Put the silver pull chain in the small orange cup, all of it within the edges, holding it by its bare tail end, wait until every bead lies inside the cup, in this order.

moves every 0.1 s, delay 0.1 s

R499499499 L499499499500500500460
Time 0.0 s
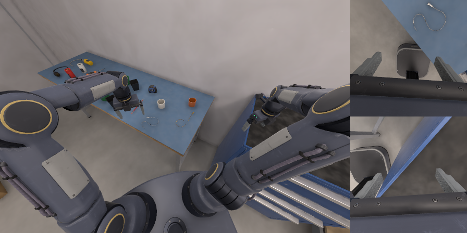C552 R606637336500600500597500526110e574537277 L439630352500600500597500526110e426543280

L500501500500499500460
L501504502500496500460
R500499499 L503511505500492500500
L504519509500487500460
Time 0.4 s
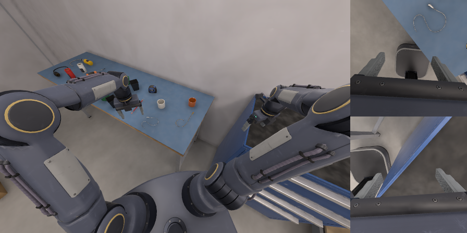C552 R606637336500600500597500526110e574537277 L440632353500600500595500531081e427544282

L504528511500484500460
L504533512501483500460
L504538511501482500471
L503542510501482500500
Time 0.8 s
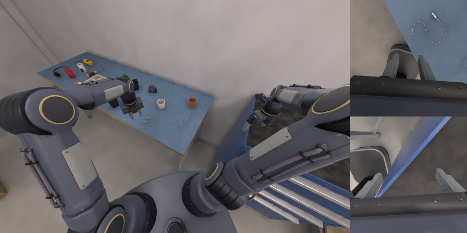C552 R606637336500600500597500526110e574537277 L442645358500600500585500553024e431549290

L503545508501483500500
L502548506501484500500
L502546503500486499500
L500541501500487499500
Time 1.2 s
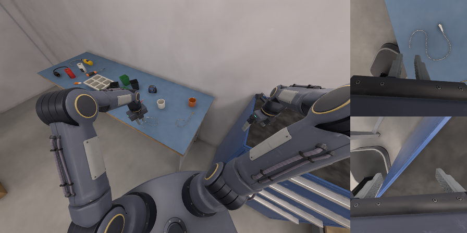C552 R606637336500600500597500526110e574537277 L443662361500600500573500569024e434555298

L500532500501490500500
L500520500501494500500
L500509499
L499503499500499500500
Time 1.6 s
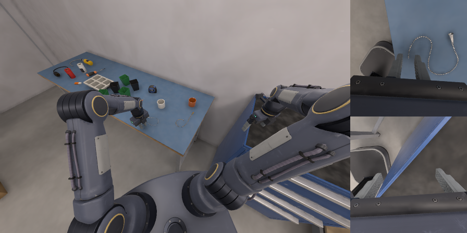C552 R606637336500600500597500526110e574537277 L443674361500600500563500577024e436562304

L499500499
hold
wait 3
L499498498
hold
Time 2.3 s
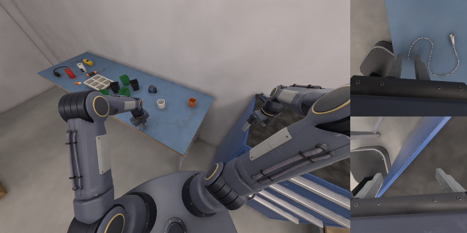C552 R606637336500600500597500526110e574537277 L443675361500600500563500577024e436562304

L499499498
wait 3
L500501499
L500503499
L500504500
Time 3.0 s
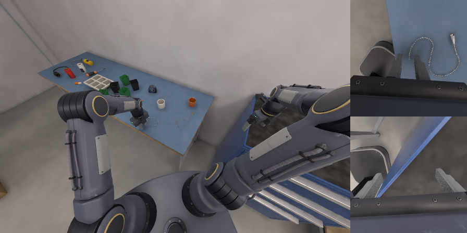C552 R606637336500600500597500526110e574537277 L443675361500600500563500577024e436562304

L499504500
L499503500
L499503499
L500503499
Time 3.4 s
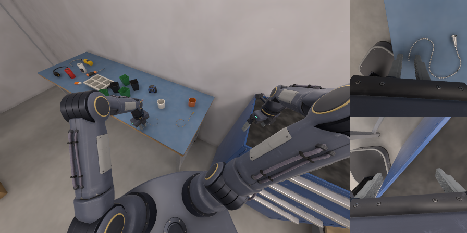C552 R606637336500600500597500526110e574537277 L443677361500600500563500577024e436563305

L500503499
L499502499
L499502499
L499503499
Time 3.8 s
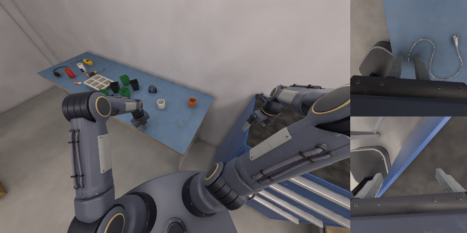C552 R606637336500600500597500526110e574537277 L443678361500600500563500577024e436564306

L499499499
hold
hold
hold
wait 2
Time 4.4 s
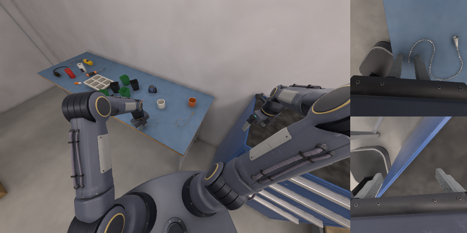C552 R606637336500600500597500526110e574537277 L443678361500600500563500577024e436564306

L500500499500500500476
hold
hold
hold
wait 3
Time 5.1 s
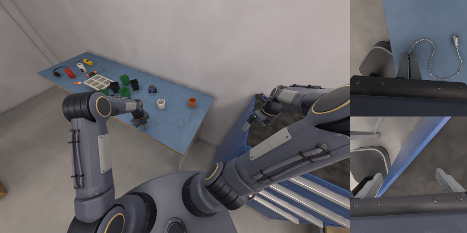C552 R606637336500600500597500526110e574537277 L443678361500600500563500577001e436564306

hold
hold
hold
hold
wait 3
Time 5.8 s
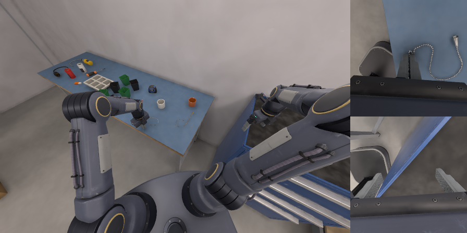C552 R606637336500600500597500526110e574537277 L443678361500600500563500577001e436564306

hold
hold
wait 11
L499494499501501500500
L500487500503502500500
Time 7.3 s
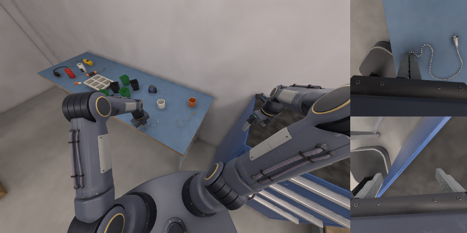C552 R606637336500600500597500526110e574537277 L443678361500600500563500577001e436564306

L502474502505505500500
L504463503507507500500
L505453506509509501500
L506448508510510501500
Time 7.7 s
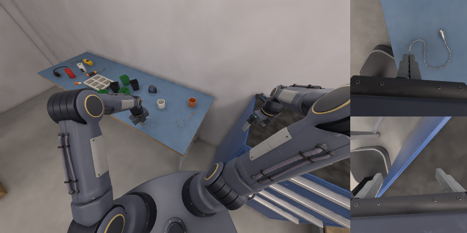C552 R606637336500600500597500526110e574537277 L444666362500600508569494572001e435558300

L507445510510511501500
L507445510510511501500
L507446510510511502500
L507446510510511502500
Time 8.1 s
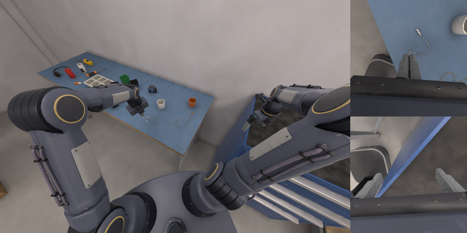C552 R606637336500600500597500526110e574537277 L447642368501597524581486557001e434546286

L507445510510510503500
L507444511511510503500
L508445510511510503500
L508444511511511503500
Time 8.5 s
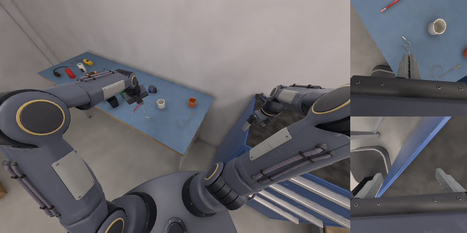C552 R606637336500600500597500526110e574537277 L450622372501593536588482544001e433541279

L509445509511510503500
L511446509511510503500
L515445509511511503500
L518448510511511503500
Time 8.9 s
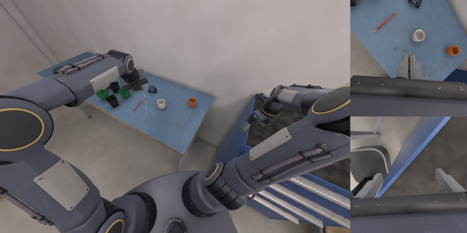C552 R606637336500600500597500526110e574537277 L456597376504586551595480526001e432537271

L528458514512511503500
L539469519513512502500
L547484523513512501500
L550494525512511500500
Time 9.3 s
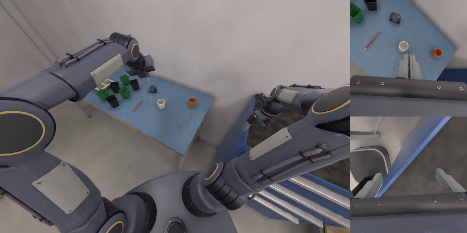C552 R606637336500600500597500526110e574537278 L470584384511576564598481507001e436538273

L551499525511510499500
L550500524511510499500
L551500524512510499500
L551500524512510499500
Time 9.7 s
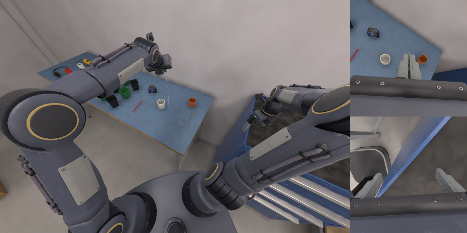C552 R606637336500600500597500526110e574537277 L489584393520567571598480491001e442540279

L549500524511509500500
L550500525511509500500
L551500525512509500500
L549500525512509499500
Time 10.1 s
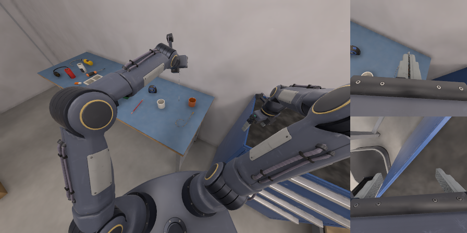C552 R606637336500600500597500526110e574537277 L509584404530556578596483476001e452547289

L543499521510508500500
L536499518508506500500
L529499514506505500500
L522500510504504500500
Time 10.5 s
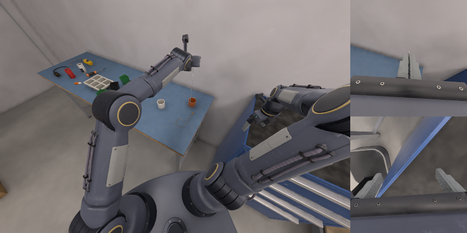C552 R606637336500600500597500526110e574537277 L528585414538545581592487463001e464559299

L514499507503502500500
L509498504502501500500
hold
hold
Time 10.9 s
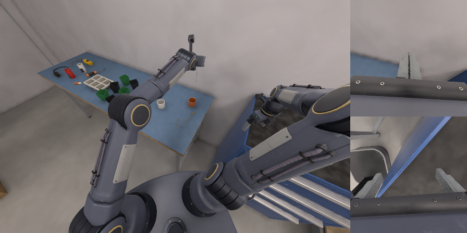C552 R606637336500600500597500526110e574537277 L533584416540543581591488461001e467564302

hold
hold
hold
hold
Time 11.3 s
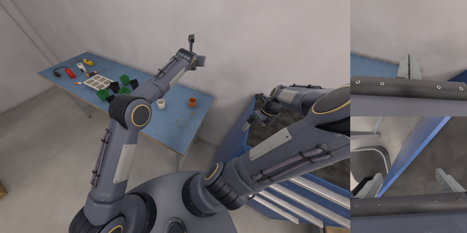C552 R606637336500600500597500526110e574537277 L533584416540543581591488461001e467564302

hold
hold
hold
hold
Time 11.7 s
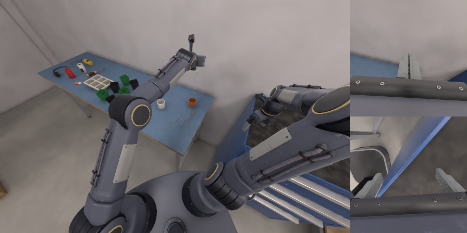C552 R606637336500600500597500526110e574537277 L533584416540543581591488461001e467564302

hold
hold
hold
hold
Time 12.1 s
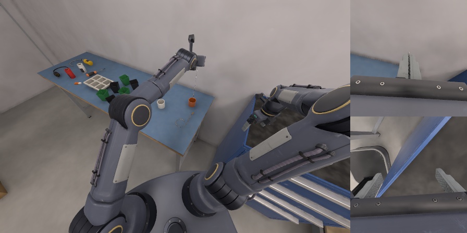C552 R606637336500600500597500526110e574537277 L533584416540543581591488461001e467564302

hold
hold
hold
hold
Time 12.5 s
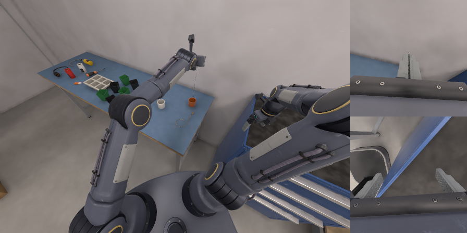C552 R606637336500600500597500526110e574537277 L533584416540543581591488461001e467564302

hold
hold
hold
hold
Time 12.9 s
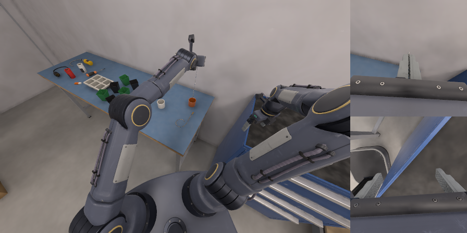C552 R606637336500600500597500526110e574537277 L533584416540543581591488461001e467564302

hold
hold
hold
hold
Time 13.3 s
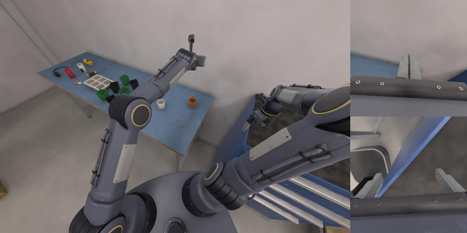C552 R606637336500600500597500526110e574537277 L533584416540543581591488461001e467564302

hold
L500502499
L500506499500501501500
L500513499
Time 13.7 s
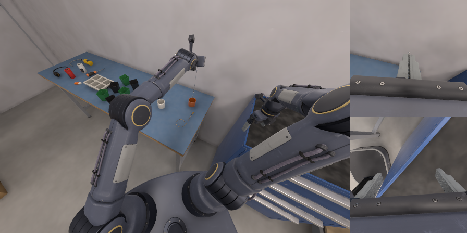C552 R606637336500600500597500526110e574537277 L533585416540543581591488461001e467564302

L499519499499501502500
L499527498498501503500
L499533498498501503500
L499536498498501503500
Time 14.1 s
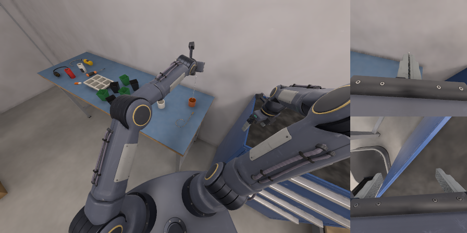C552 R606637336500600500597500526110e574537277 L533596416540547579591491460001e467566303

L499537499498501503500
L499537498498501503500
L498537498498501503500
L498536498498501503500
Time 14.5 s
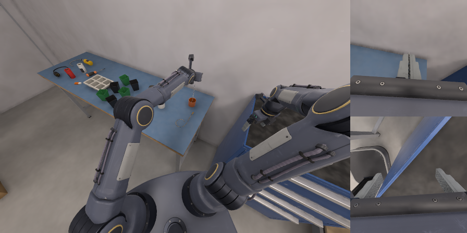C552 R606637336500600500597500526110e574537277 L533610416539550577591493459001e468568305

L499536499498501503500
L499537498497501503500
L499538498497501503500
L498536499498501503500
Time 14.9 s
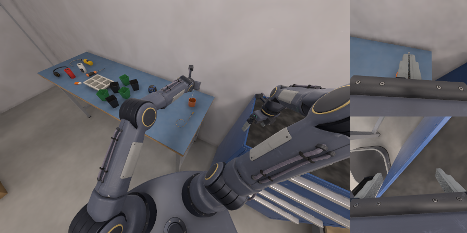C552 R606637336500600500597500526110e574537277 L533628416537555574590496457001e470574308

L498536499498501503500
L499537499498501503500
L500535499498501503500
L500535500498501503500
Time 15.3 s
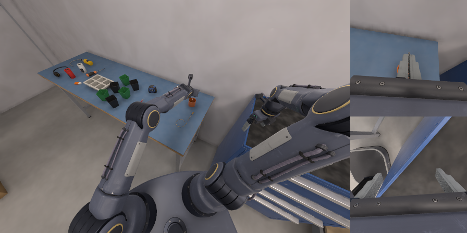C552 R606637336500600500597500526110e574537277 L533641416536558573590499456001e471580310

L500536502498501503500
L502534505498501502500
L503530506498500501500
L502525504498500501500
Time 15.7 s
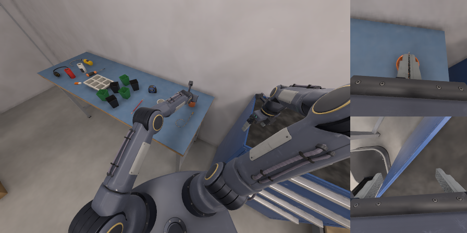C552 R606637336500600500597500526110e574537277 L533655418535562570589500455001e473590314

L500519501498500501500
L499512499
L499507499
hold
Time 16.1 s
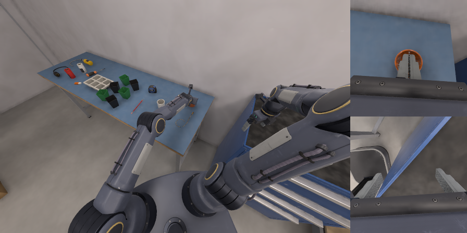C552 R606637336500600500597500526110e574537277 L534663419534564569589500455001e475599315

L499500499
hold
hold
hold
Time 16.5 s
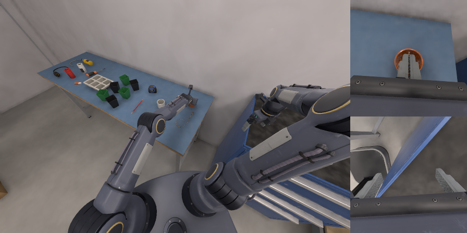C552 R606637336500600500597500526110e574537277 L534664419534564569589500455001e475599316

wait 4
L499499498500500500511
hold
hold
L500498499
hold
hold
